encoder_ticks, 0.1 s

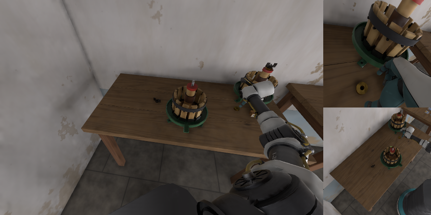R joints 17 63 55 36 -56 58, 373 -799 77, 16 5 -99, 21 -98 -1, 46, tips 15 5 124, 15 89 126, 6 44 74, -10 40 66, -21 39 59. Torso joints 311. Base. Head -26 43. Camera 95 -44 632, 61 -32 -72, -44 -90 2
2239,2768,2670,2459,1405,2712,46,15,5,124,15,89,126,6,44,74,-10,40,66,-21,39,59,311,0,0,2048,1753,2538

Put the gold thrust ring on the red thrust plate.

2241,2763,2660,2450,1416,2719,46,15,5,124,15,89,126,6,44,74,-10,40,66,-21,39,59,311,0,0,2048,1754,2538
